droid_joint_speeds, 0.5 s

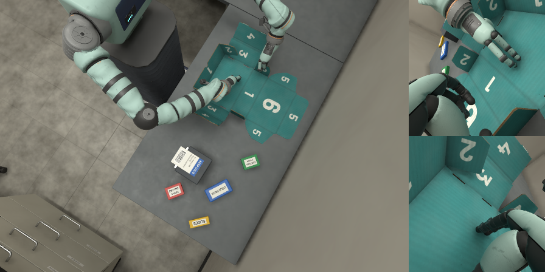R joints 73 36 -82 83 96 -40 -7, 502 3 811, 2 2 -100, 28 96 3, 81, tips 13 -12 103, 17 86 105, 3 94 104. L joints 61 37 -38 70 106 -85 -38, 597 136 900, 21 6 -98, -2 100 6, 25, tips 13 -14 90, 13 -66 92, 5 -37 63. Torso joints 247. Base. Camera 612 -402 1888, -8 14 -99, 87 50 0

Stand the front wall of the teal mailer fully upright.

[0.00, 0.00, 0.00, 0.00, 0.00, 0.00, 0.00, 0.07, 0.000, -0.004, 0.000, 0.000, 0.004, 0.000, 0.000, 0.003, 0.000, 0.03, -0.06, 0.01, -0.18, -0.07, 0.04, -0.19, 0.69, 0.000, 0.000, 0.000, 0.000, 0.000, 0.000, 0.000, 0.000, 0.000, 0.000, 0.000, 0.000, 0.000]
